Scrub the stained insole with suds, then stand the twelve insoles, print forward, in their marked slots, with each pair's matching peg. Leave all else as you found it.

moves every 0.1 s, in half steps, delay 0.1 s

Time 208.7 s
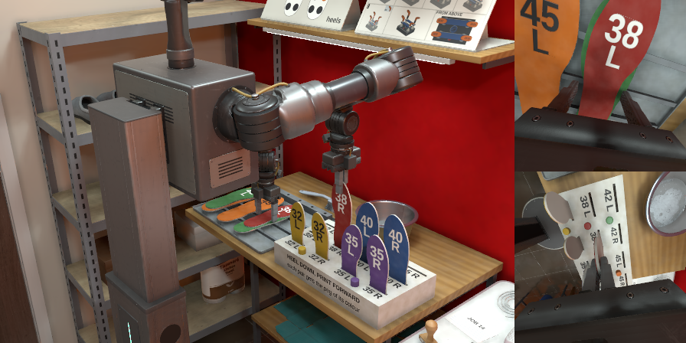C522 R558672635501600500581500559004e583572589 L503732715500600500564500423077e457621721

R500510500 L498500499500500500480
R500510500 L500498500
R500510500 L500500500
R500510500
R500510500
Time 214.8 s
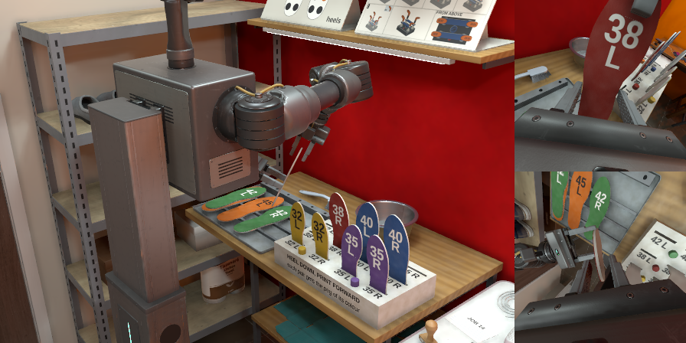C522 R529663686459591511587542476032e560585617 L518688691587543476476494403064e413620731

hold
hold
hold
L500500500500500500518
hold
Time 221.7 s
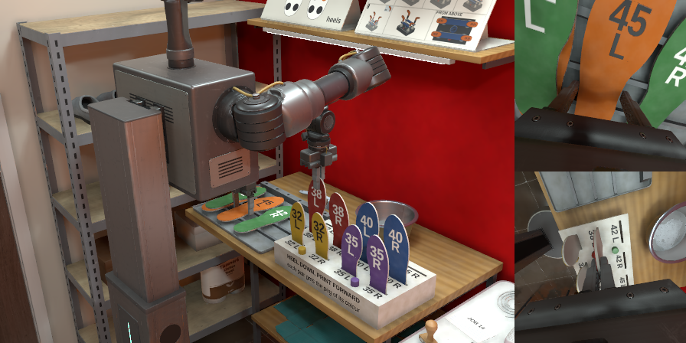C522 R543677655500600500581500559004e568575609 L481733733500600500564500423076e440617729

R500512497 L501478498498502499500
R500520497 L506464495501504496500
R500526500 L510454487502506491500
R500522500 L518448479502510484500
R498516499 L524448471503514480500
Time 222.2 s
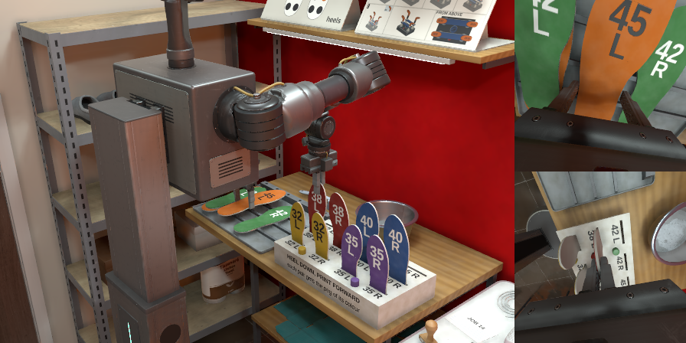C522 R543682655500600500581500559004e568578610 L483725732505600501561498421076e437612731

L534450465505518474500
R500502500500498500522 L536454459504520471500e462478511
R500500500 L537458458504522471500
R500498500 L537458458504522468500
R500490500 L537456458505522466500
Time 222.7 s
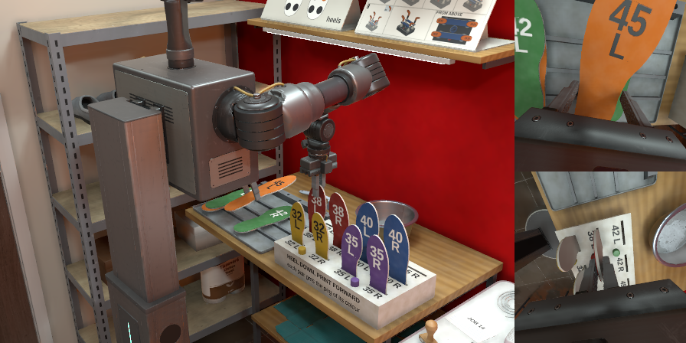C522 R543683655500600500580500560018e568580610 L492713722529596502544488411076e427606735

R500478500 L537456458505522466500
R498460499502502501500 L533458460506522469500
R499448502502504501506 L532460461506522469500
R498440506499508504500 L532462464504520468500
R496438512498512506500 L530464463504520468500
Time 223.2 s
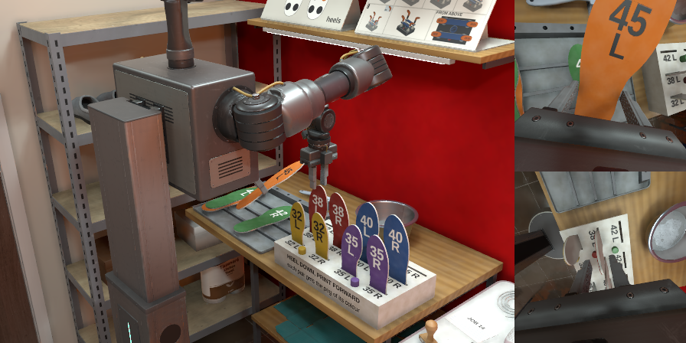C522 R543676655499600501581500559032e569575608 L500703712553585499524484404076e417606735

R494444521497520510500 L528464466504522468500
R490452527498526513500 L526464465504522468500
R489458532496530515500 L529462464504522468500e484514495
R489462534496530515500 L528462463506522469500e491514496
R488462536497532518500 L526464465507522468500e494516495
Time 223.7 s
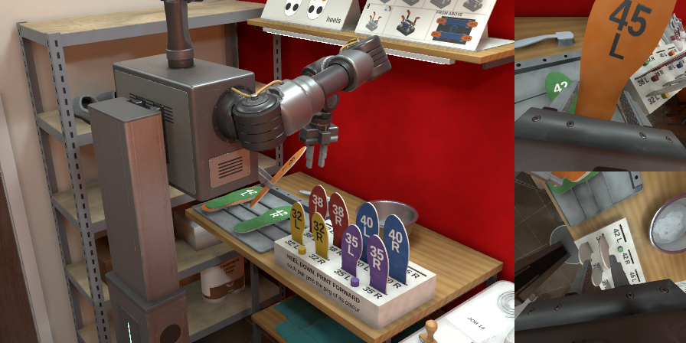C522 R541660662488599500591511539032e568568608 L509692702575565488497485401076e410610734

R488462536497534518500 L525464464506520469500
R488462536497534518500 L522466467504518471500
R488462536496532515500 L519472472502516477500
R488462536496532515500 L514480481502512481500
R488462536498532516500 L510486487501508488500
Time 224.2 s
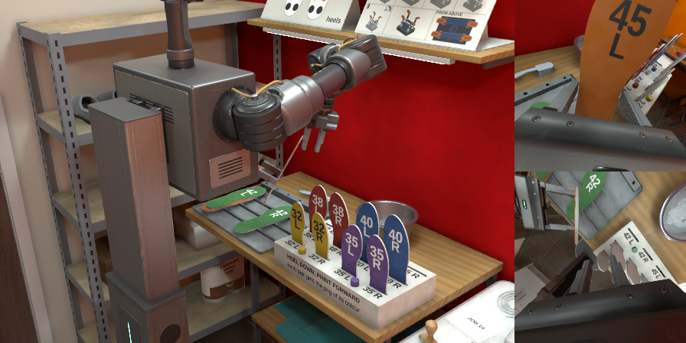C522 R538650672474596502596526510032e566568610 L515683693586545477478493403076e409614733

R488462536498532516500
R489462534498532516500
R490466533498528516500
R492472527498524513500
R493480520498516509500
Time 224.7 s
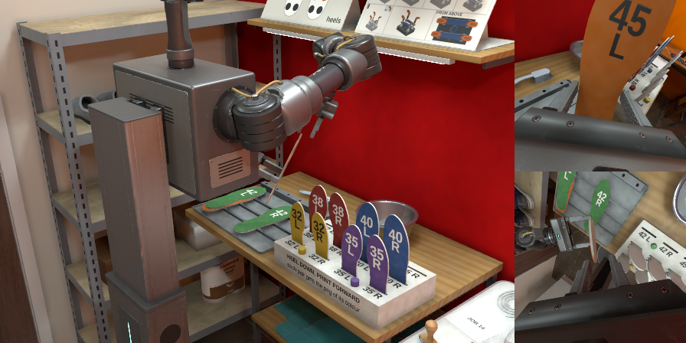C522 R535641681461592509590540483032e564568612 L516682692587542475476494403076e409615732

R498488513499512504500
R498494506
hold
hold
hold
R497506500
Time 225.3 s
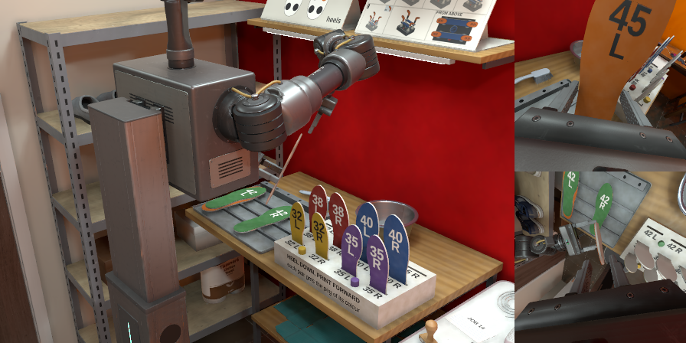C522 R534638683459591511587542476032e563568613 L515682692587542475476494403076e409615732

R493514502
R488528503
R484538505
R481542506
R482538507
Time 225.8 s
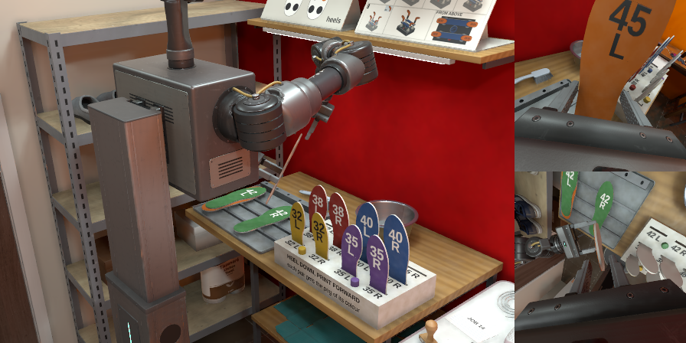C522 R532644684459591511587542476032e562572614 L515682692587542475476494403076e409615732

R486532505
R490520503
R494510501
R498502499
hold
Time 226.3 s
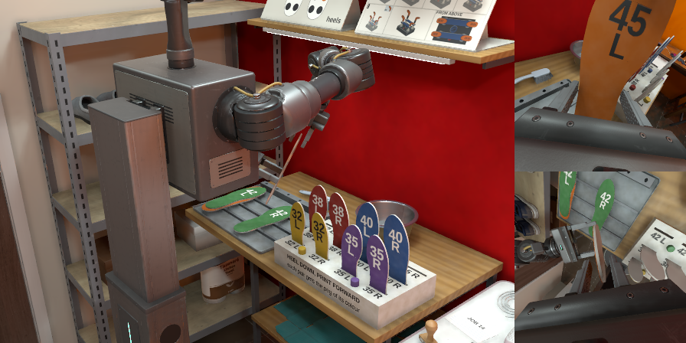C522 R528651685459591511587542476032e561577616 L515682692587542475476494403076e409615732

R501500498500500500468
hold
hold
R500498500
hold
hold
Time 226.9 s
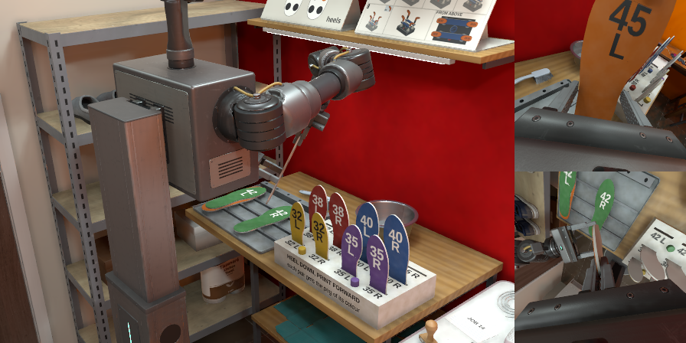C522 R529651685459591511587542476005e561577616 L516682693587542476476494403076e409615732

L498500499500500500518
hold
hold
hold
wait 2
L500498500
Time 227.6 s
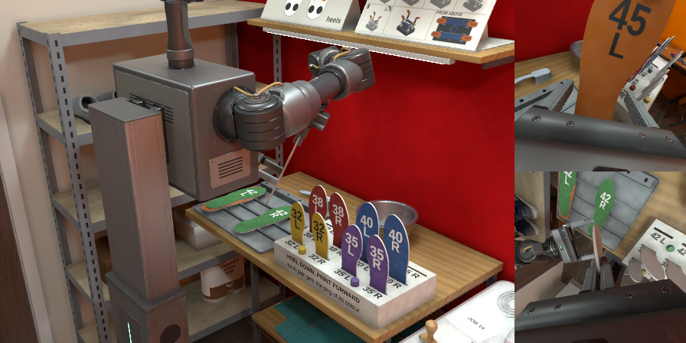C522 R529651685459591511588542476004e561577616 L515682692587542476476494403094e409615732

L493496502
R501500498 L484494505500500503490
R506500495501496498500 L473496510500496507500
R513498490502492497500 L470502513499492512500
R526496482505486494500 L474514515498488519500
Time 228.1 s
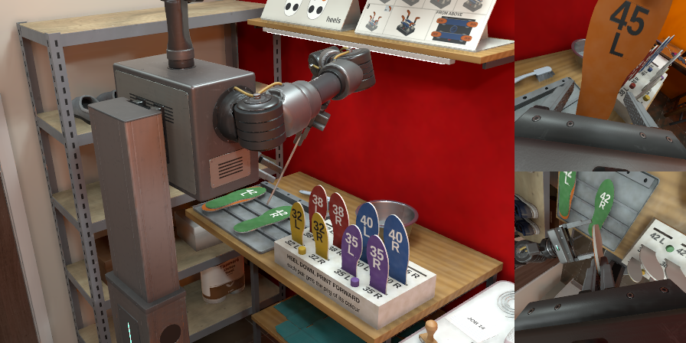C522 R529651685459591511588542476004e561577616 L513681693587544476476494403091e406614733

R539496474507478490500 L478524516496486525500
R551496468510472487500 L485532516496482529500
R559494464511470486500 L490538517496480532500
R560492463512468484500 L492542514498482533500
R560492463512468484500 L491540516498482533500
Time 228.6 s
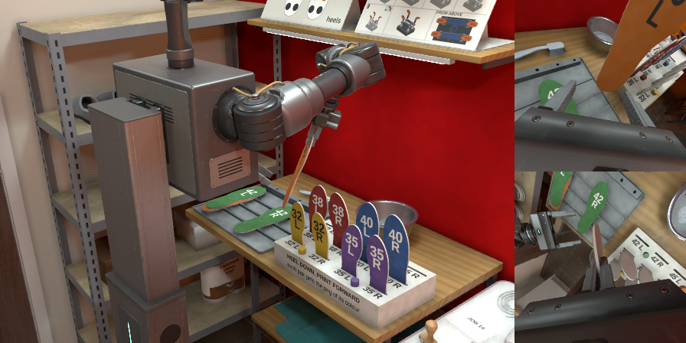C522 R540650678466594510594534499004e567572610 L507688698577562487493487401084e407610734

R560492463512466484500 L488540516498480533500e552482507
R560494463509466484500 L489538514498480533500
R560494463509468484500 L489538514496480535500
R560494463512468484500 L486538515496480535500
R560494463512468484500 L486538515498480533500
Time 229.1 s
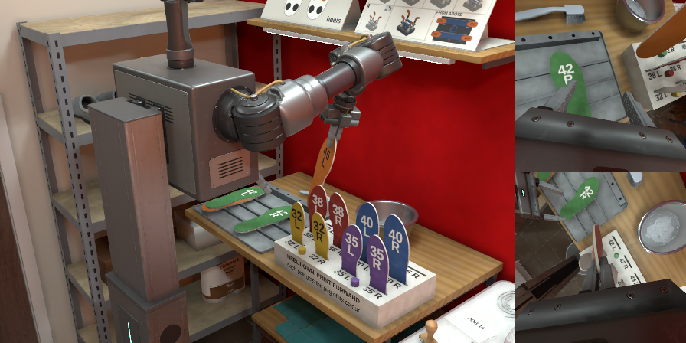C522 R556648669477597511593519530004e574565600 L504699702557582496515485402084e420606735

R560492463509468484500 L488538513498480533500
R562492457506472485500e517470458 L488538513496480535500
R562494447501476486500 L486536512495482534500
R563496435494482485500 L486536512496482532500
R565498423489490484500 L486536512498480533500
